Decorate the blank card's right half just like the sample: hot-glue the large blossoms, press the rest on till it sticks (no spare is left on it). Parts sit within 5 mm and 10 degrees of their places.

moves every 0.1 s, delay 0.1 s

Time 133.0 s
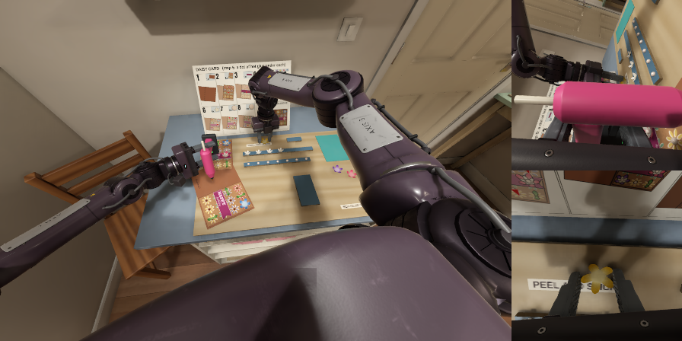C555 R509646394500600500597500524038e543553331 L466614351581512557501598479048e383580242 E477555

R501491497 L546501494501503500500
R502497497 L549501494501503499500
L538506495
L522511496500501500500
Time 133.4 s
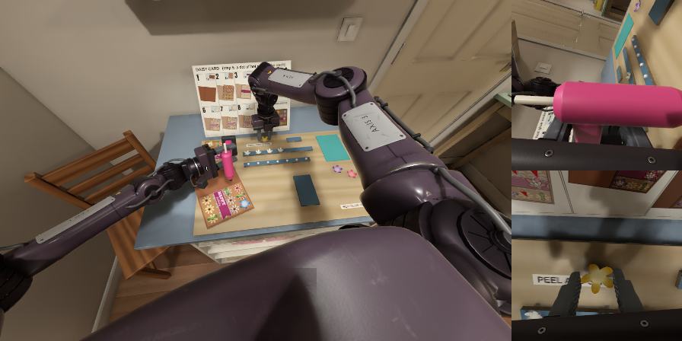C555 R508644394500600499597500524038e543551331 L484616349583511554501598480048e389584248 E477555

L508508497
hold
hold
hold
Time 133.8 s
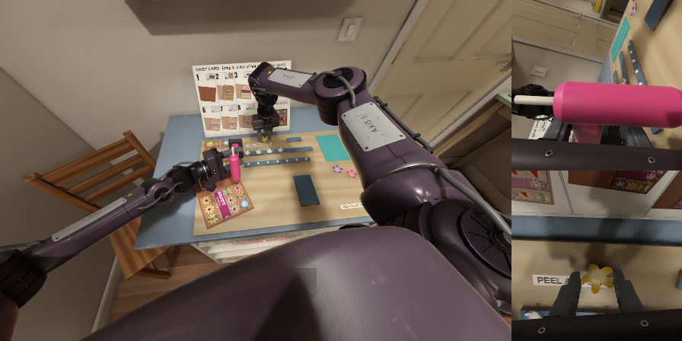C555 R509644394500600499597500525038e544551331 L487619349584511554500598479048e390586248 E477555

L500506500
L499512500500500500490
L499509499500500500490
L500502499500500500490
